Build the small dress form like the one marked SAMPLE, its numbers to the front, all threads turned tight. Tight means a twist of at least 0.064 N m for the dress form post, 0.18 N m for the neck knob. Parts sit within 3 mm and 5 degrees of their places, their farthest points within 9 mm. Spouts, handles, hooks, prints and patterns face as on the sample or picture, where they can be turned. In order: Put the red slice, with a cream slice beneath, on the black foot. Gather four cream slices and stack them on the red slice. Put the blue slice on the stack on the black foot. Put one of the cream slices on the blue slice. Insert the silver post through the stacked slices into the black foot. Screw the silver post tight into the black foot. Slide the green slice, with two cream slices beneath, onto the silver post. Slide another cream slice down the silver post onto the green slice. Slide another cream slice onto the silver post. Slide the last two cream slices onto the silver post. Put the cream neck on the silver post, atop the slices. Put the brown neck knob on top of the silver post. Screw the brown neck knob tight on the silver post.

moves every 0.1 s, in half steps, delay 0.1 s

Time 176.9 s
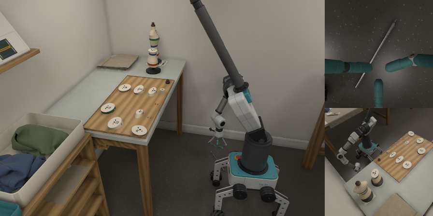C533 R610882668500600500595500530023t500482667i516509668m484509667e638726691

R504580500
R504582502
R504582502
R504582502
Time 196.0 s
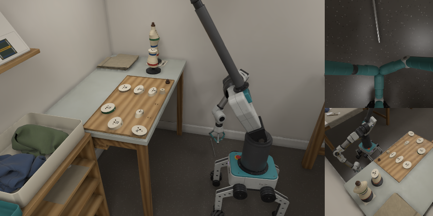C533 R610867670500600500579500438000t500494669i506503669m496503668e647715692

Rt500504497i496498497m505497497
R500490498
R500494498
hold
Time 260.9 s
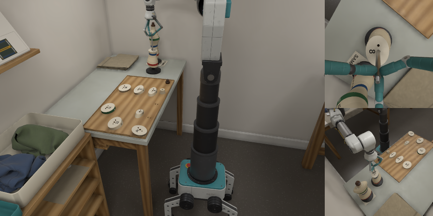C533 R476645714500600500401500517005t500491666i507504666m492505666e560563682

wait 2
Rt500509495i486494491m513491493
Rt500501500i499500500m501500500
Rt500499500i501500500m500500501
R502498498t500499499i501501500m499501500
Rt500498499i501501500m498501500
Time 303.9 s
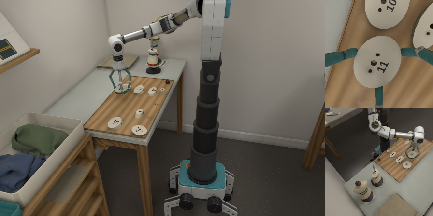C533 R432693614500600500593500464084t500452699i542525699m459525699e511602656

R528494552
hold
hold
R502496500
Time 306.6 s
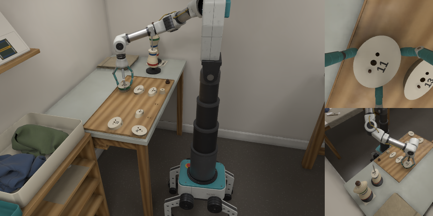C533 R430701637500600500594500465084t500451699i542524699m459524699e513602657

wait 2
R502504498t500524496i472481494m527481494
R502510498t500528495i468478492m532478492
R502516498t500529495i467477492m533477492
R502518498i467476492
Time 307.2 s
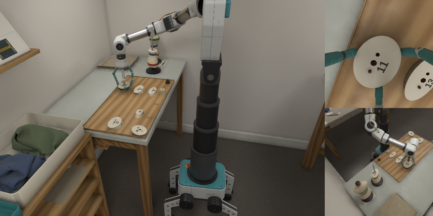C533 R429702637500600500594500465083t500452699i542525699m459524699e513602656

R502516498
hold
hold
hold
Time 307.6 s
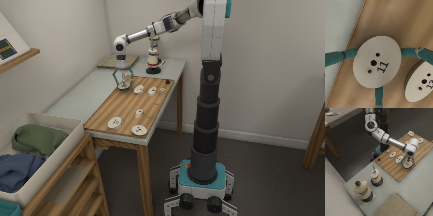C533 R429703637500600500594500465083t500452699i542525699m459524699e512603656

R502502498t500526496i470477493m530478493
R504490498t500524496i472478494m528479494
R504468498t500523497i474479495m526480495
R504448496500496502500t500523497i475480495m525481495
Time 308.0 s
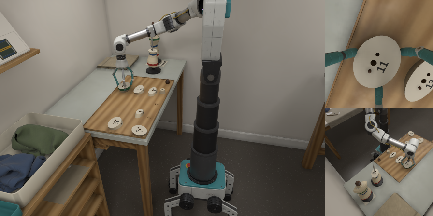C533 R430702637500600500594500465083t500451699i542524699m459524699e513602657

R505434486500486502500t500522497i475482495m524482495
R510438473500472500500i476482495
R512454463500460500500
R515474455500454500500t500521497m523483495
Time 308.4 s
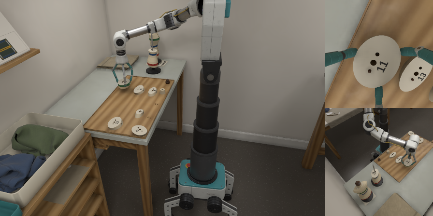C533 R430693634500600500597500477084t500451699i542524699m459524699e514598660

R517488453500452500500i477483496
R517494455500450500500m522483496
R517494455500450500500
R517496453500450500500
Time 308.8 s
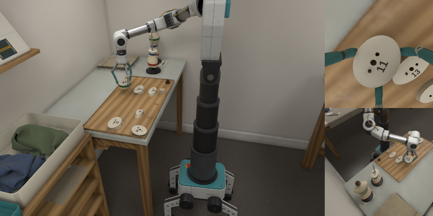C533 R433692627499600500600501505084t500451699i542524699m459523699e514598660

R517496453500450500500
R515496453500450500500
R515496455500448500500
R517496455500450500500
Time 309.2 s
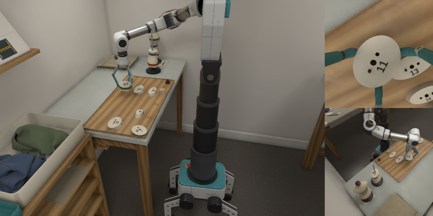C533 R435691620499600500594500533084t500451699i542524699m459523699e513598659

R517496453500450500500
R517496453500450500500
R517496453500450500500
R517496453500450500500
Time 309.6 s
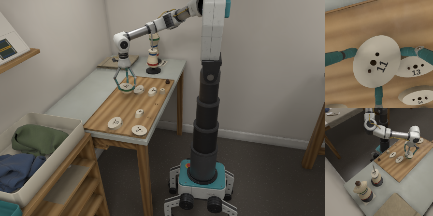C533 R438691612499600500581501558084t500451699i542524699m459523699e512598658

R517496455500450500500
R517496455500448500500
R515496455500450500500
R515494453500450500500
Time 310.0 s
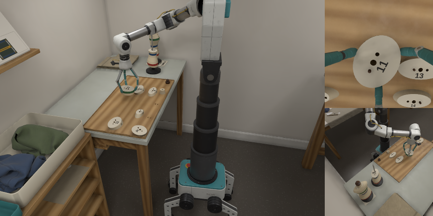C533 R440691605499600500561501579084t500451699i542524699m459523699e510598657

R517496453500450500500
R517496453500450500500
R517496453500450500500t500521498i478482496m521482496
R517496455500450500500
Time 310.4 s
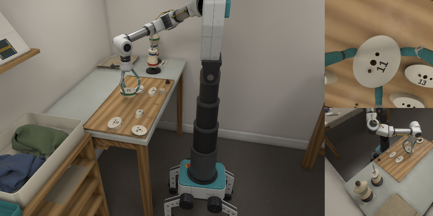C533 R443691598499600500537500593084t500451699i542524699m459523699e508599656

R515496455500450500500
R515496455500450500500
R515496453500448500500
R515496453500448500500
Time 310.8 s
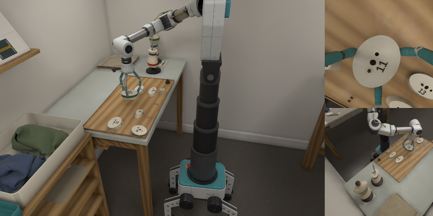C533 R445691591499600500508500600084t500450699i542523699m458522699e506599654

R517496453500450500500
R517496455500450500500
R517496455500450500500
R517496455500450500500
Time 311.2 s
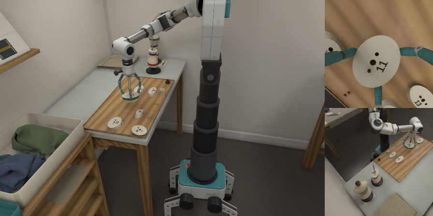C533 R447690584499600500480500598084t500450699i542523699m458522699e503599651

R517496453500450500500
R515496453500450500500
R517496453502450500500
R517496453500450500500
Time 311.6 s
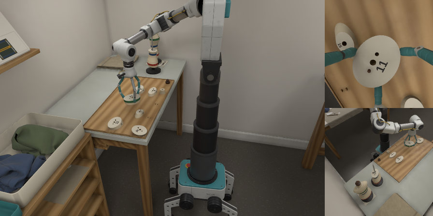C533 R450690577500600500453500588084t500450699i542523699m458522699e499599648

R517496453500450500500
R517496455500450500500
R515496455500450500500
R515496455500450500500
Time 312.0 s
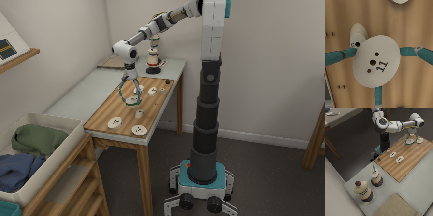C533 R452690569500600500430500571084t500450699i542523699m458522699e496599645

R517496455500450500500
R517496453500448500500
R517496453500448500500
R517496453500450500500
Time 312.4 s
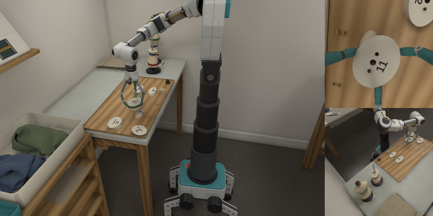C533 R455690562500600500412500548084t500450699i542523699m458522699e492599641

R515496455500450500500
R517498455500450500500
R517496455500450500500i479482496m522484496
R517496453500450500500
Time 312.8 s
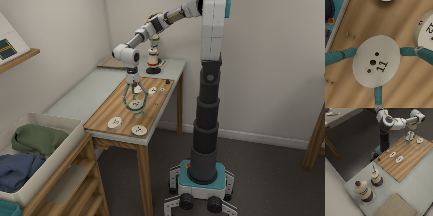C533 R457690556500600499403500525084t500450699i542523699m458522699e489598637

R515496453500450500500
R515496453500450500500
R515498455500450500500
R517498455500450500500
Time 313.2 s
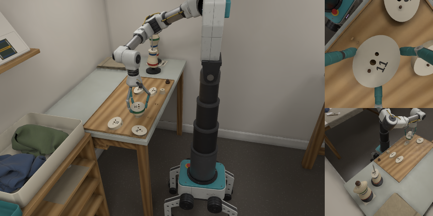C533 R459690548500600499400500493084t500450699i542523699m459523699e485597631

R517496455500450500500
R517496455502450500500
R515496453502448500500
R515496455500450500500m521483496
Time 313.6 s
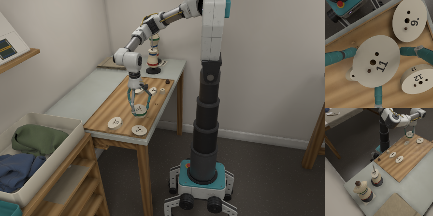C533 R462689540500600500406500465084t500450699i542523699m459523699e481597625

R515498459500456500500
R514496467500464500500
R509496477500476500500
hold
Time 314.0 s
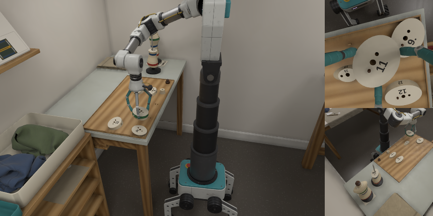C533 R464689535500600500416500445084t500450699i542523699m459523699e478596620

hold
hold
hold
R498504470
R496510438
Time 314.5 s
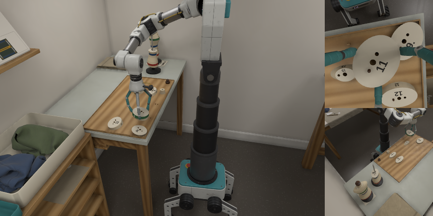C533 R464689534500600500417500444084t500450699i542523699m459523699e478596619

R494514408
R493516398500502502500
R494520416
R498524444
